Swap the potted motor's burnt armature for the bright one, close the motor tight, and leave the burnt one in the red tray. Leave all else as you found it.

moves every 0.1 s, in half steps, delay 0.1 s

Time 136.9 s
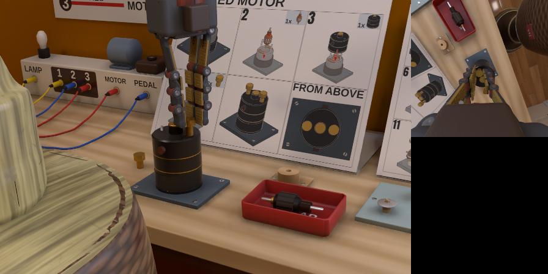C521 R490569458500600500407500464018e458417402

R501496498500620500510
R501496498500574500508
R501496498500524500500
R502496497500498500500
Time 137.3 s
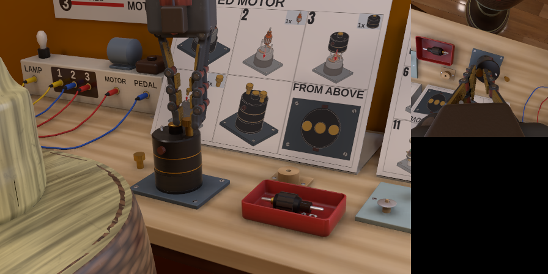C521 R490569458500600500404500529019e458417402

hold
R501498496500498500500
hold
hold
hold
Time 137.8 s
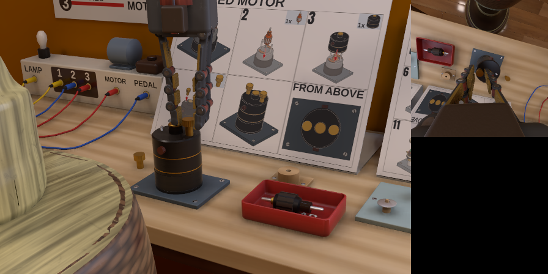C521 R490569458500600500404500527026e458417402

R499496497
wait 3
R501498498500454500500
R501498498500406500500
R499498497500382500500
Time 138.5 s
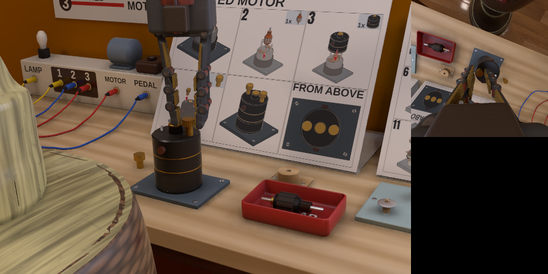C521 R490568458500600500400500497026e458417402

R501496496500380500500
R501496496502380501500
R501496498501380503500
R501498498499380502500
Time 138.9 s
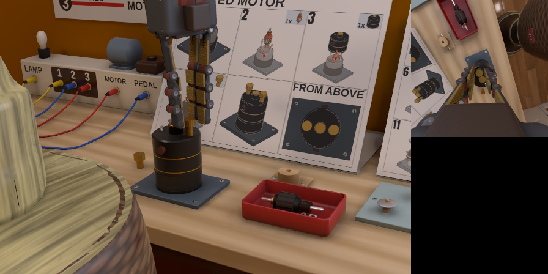C521 R490568458500600500435500424026e458417402

R501498498500380500500
R501498496500380500500
R501496496500382500500
R499496497500380500500
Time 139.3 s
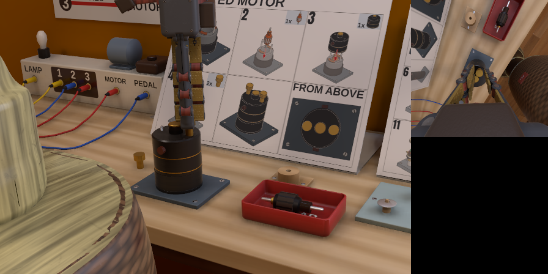C521 R490568458500600500513500401026e458417402

R499498497502380501500
R502498497499380502500
R502498497500382500500
R501496498500380500500
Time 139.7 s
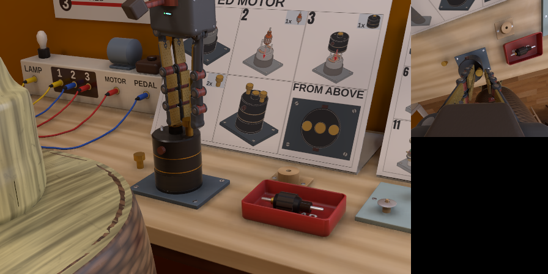C521 R491568458500600500582500443026e458417402

R499496497500380500500
R499496497500380500500
R499498497500380500500
R499498497499380502500
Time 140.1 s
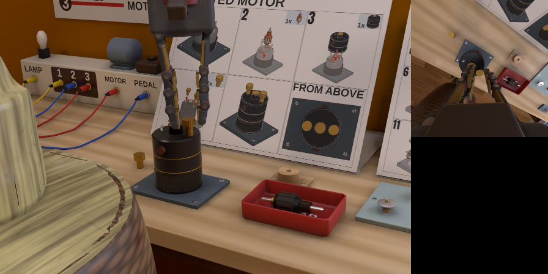C521 R490568458501600500597499523026e458417402

R501498498499380502500
R502496497502380501500
R501498496502390501483
R501496496500434500500
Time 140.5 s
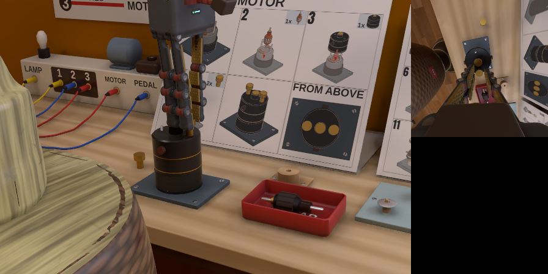C521 R490568458500600500557500582026e458417402

R499498497500480500500
hold
hold
hold
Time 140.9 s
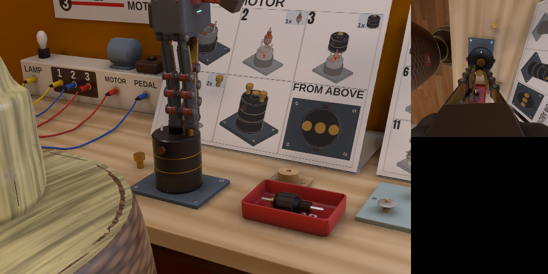C521 R490569458500600500542500591018e458417402

R501496496
hold
hold
hold
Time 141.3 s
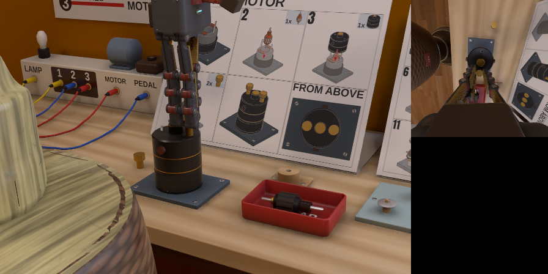C521 R490569458500600500542500591017e458417402

R501496496500548500500
R501496496500594500500
R501496496500620500500
R501496496500620500500
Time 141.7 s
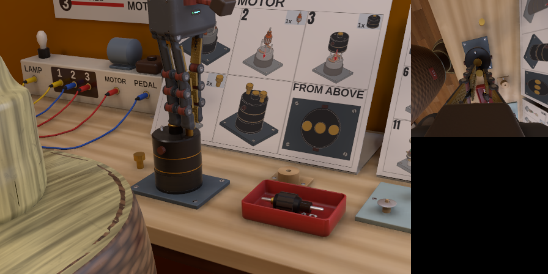C521 R490569458500600500574500567017e458417402

R501496496500620500500
R501496496500622500500
R501496496500622500500
R499496497498622499500
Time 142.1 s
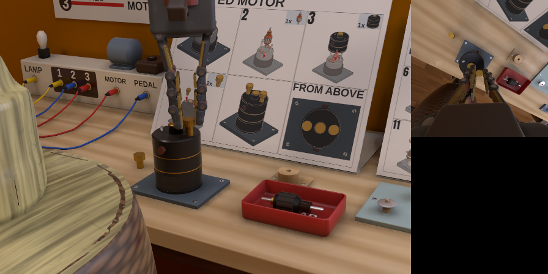C521 R490569458500600501599500490017e458417402

R499496497498622499500
R499496497500622500500
R501496496500620500500
R501496496500618500500
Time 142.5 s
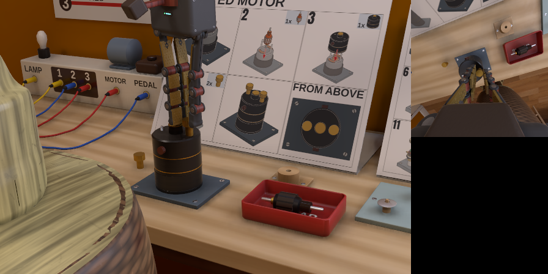C521 R490569458500600500559500419017e458417402

R501496496500620500500
R501496496498620499500
R501496496498620499500
R499496497500476500500
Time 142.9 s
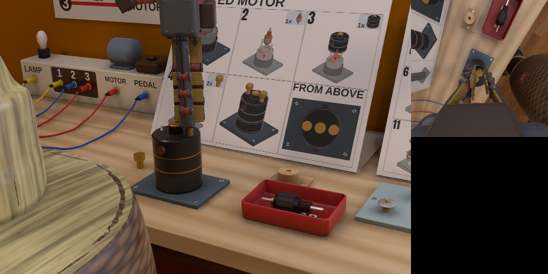C521 R490569458500600500481500402017e458417402

R502498497502430501500
hold
hold
hold
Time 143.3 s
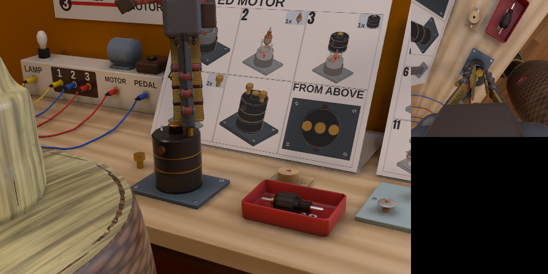C521 R490569458500600500501500400017e458417402

R499496497500516500500
R501496496500534500500
R501496496500544500500
R501496496500544500500
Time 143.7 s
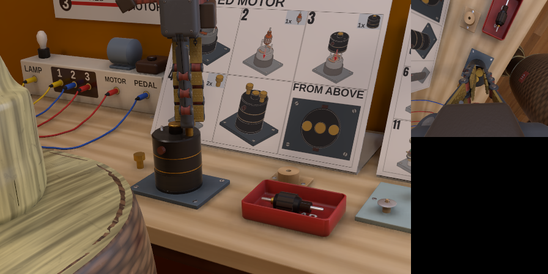C521 R490569458500600500483500401017e458417402

R501496496500544500500
R501496496498542499500
R501496496498530499500
hold
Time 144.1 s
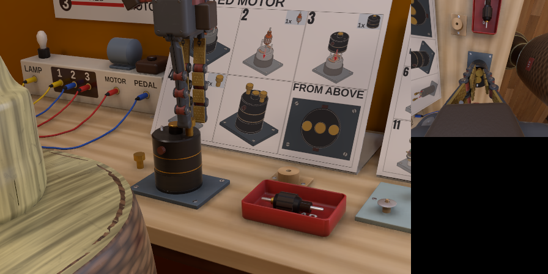C521 R490569458500600500458500409017e458417402

hold
hold
R501496496500502500512
hold
hold
